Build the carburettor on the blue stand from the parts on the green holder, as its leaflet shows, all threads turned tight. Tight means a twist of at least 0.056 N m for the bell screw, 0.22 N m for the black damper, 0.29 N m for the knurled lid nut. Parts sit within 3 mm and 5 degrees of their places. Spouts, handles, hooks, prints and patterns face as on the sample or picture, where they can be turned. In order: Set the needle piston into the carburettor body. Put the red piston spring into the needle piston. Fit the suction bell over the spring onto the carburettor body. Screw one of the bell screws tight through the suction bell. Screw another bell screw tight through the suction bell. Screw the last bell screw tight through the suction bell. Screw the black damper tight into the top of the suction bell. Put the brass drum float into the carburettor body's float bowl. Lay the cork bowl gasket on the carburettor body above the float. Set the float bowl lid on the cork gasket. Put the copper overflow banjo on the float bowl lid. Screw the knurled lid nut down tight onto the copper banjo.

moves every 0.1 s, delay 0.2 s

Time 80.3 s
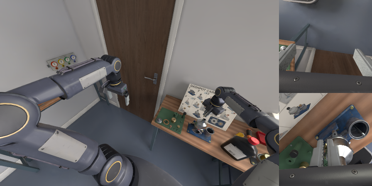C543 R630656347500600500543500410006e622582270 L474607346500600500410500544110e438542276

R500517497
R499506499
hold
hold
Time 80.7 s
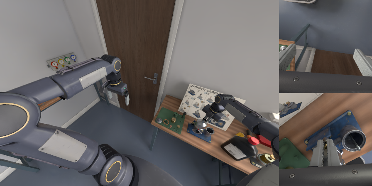C543 R630663345500600500549500413006e624584270 L474607346500600500410500544110e438542276

hold
R500500500
R500502500
R500504499
R499505499
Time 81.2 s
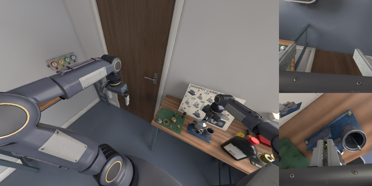C543 R630664345500600500549500413006e624584270 L474607346500600500410500544110e438542276

R499505499
R500505499
R500505499
R500503499
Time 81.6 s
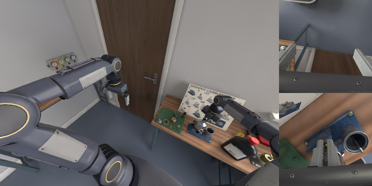C543 R630666345500600500549500413006e624585270 L474607346500600500410500544110e438542276

R499501499500500500505
hold
hold
hold
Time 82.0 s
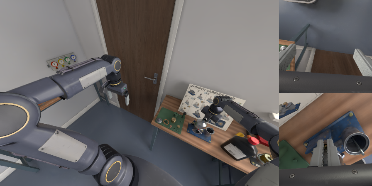C543 R631667346500600500549500413006e624586271 L474607346500600500410500544110e438542276

hold
R500502498500513500500
R500502497500527500500
R500502497500532500500
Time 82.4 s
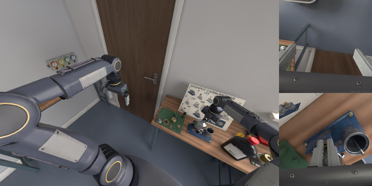C543 R631667346500600500542500409006e624585271 L474607346500600500410500544110e438542277

R499502497500530500510
R499502498500519500505
hold
hold
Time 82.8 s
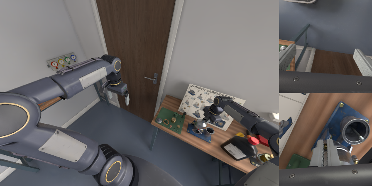C543 R631667345500600500503500400006e623583271 L474607346500600500410500544110e438542277

hold
hold
R500499499501498500500
R500499500501487500500
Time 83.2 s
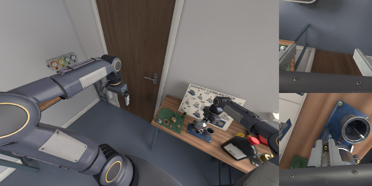C543 R631668345500600500503500400011e623583271 L474607346500600500410500544110e438542276

R500499501500475500500e505508499
R499499501500468500500
R499499500500470500500
R499499500500482500500
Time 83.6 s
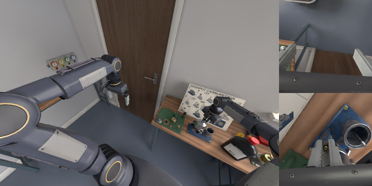C543 R631668345500600500534500406011e624585270 L474607346500600500410500544110e438542276

R500499500500494500500
hold
hold
R499499502
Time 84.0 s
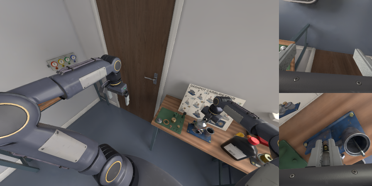C543 R631667346500600500549500413011e625586270 L474607346500600500410500544110e438542276

R498498504
R495498500
R492498497
R494498493
R501498492
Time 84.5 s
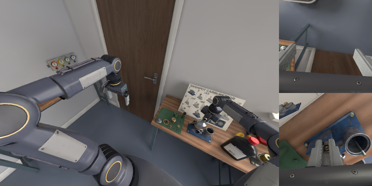C543 R630667346500600500549500413011e624585271 L474607346500600500410500544110e438542276

R508499496
R510500501
R506500505
R498500507
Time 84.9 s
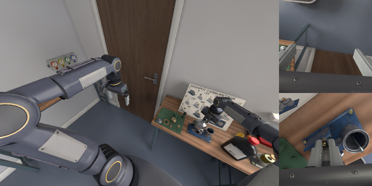C543 R630667344499600501549501413011e625585269 L474607346500600500410500544110e438542276

R491500503
R489499497
R493499492
R502499490
